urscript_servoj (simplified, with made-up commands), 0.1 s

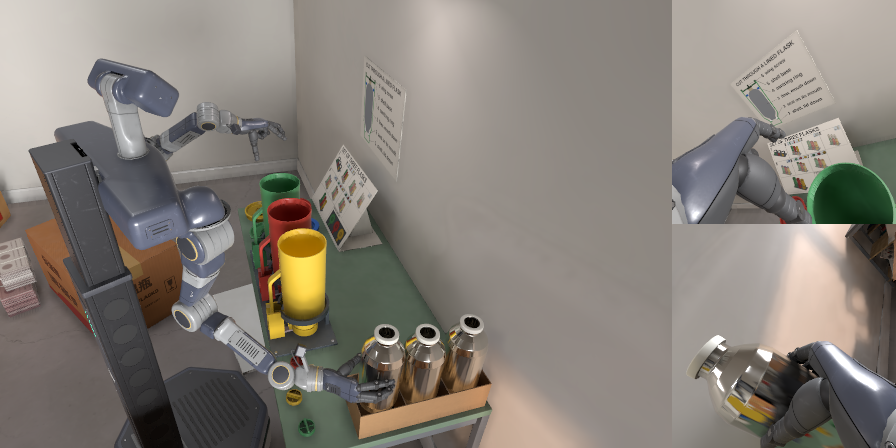R joints 74 -15 -2 88 118 -32 -33, 333 -537 819, 99 -13 -1, -13 -99 0, 96, tips 11 -9 124, 21 101 126, 4 103 125, -13 103 121, -27 99 105. L joints 57 74 -59 120 46 -80 48, 520 193 1099, 41 -11 -91, -91 3 -41, 96, tips 15 13 123, 23 -103 125, 6 -106 125, -10 -39 68, -21 -38 62. Torso joints 540. Base. Camera -240 -1033 1779, 54 62 -57, 76 -64 2
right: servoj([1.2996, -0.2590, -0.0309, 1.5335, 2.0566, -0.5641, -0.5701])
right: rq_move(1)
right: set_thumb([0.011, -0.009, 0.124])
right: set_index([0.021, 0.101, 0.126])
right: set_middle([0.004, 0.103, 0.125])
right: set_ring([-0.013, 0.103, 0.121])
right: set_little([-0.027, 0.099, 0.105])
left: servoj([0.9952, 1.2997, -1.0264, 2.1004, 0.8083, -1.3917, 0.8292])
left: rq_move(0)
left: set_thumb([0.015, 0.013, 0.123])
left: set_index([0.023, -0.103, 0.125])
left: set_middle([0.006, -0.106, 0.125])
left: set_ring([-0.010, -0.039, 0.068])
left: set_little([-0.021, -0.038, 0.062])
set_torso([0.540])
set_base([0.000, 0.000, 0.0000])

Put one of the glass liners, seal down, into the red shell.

right: servoj([1.2174, -0.2833, 0.0276, 1.7002, 1.8761, -0.4913, -0.3336])
right: rq_move(40)
right: set_thumb([0.012, 0.037, 0.125])
right: set_index([0.020, 0.072, 0.128])
right: set_middle([0.004, 0.086, 0.126])
right: set_ring([-0.013, 0.093, 0.123])
right: set_little([-0.027, 0.097, 0.106])
left: servoj([0.9966, 1.2988, -1.0267, 2.1021, 0.8079, -1.3914, 0.8292])
left: set_thumb([0.015, 0.012, 0.123])
left: set_index([0.024, -0.105, 0.124])
left: set_middle([0.006, -0.107, 0.125])
left: set_ring([-0.010, -0.039, 0.067])
left: set_little([-0.021, -0.038, 0.061])
set_base([0.000, 0.000, 0.0002])
